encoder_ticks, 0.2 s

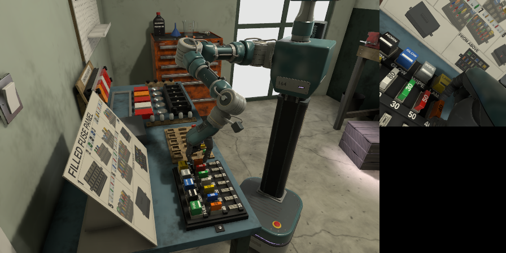R joints 98 32 -109 99 59 -88 111, 593 -122 59, -1 -2 -100, 75 -66 1, 17, tips 16 25 124, 16 68 125, 7 45 62, -10 43 56, -22 42 51. Torso joints 642. Camera 1115 226 556, -70 -51 -51, -59 81 0
3164,2416,811,3178,2720,1042,3313,17,16,25,124,16,68,125,7,45,62,-10,43,56,-22,42,51,642

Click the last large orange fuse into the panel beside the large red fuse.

3174,2415,820,3178,2731,1032,3306,22,16,20,124,16,73,125,7,44,66,-10,41,60,-22,41,54,642
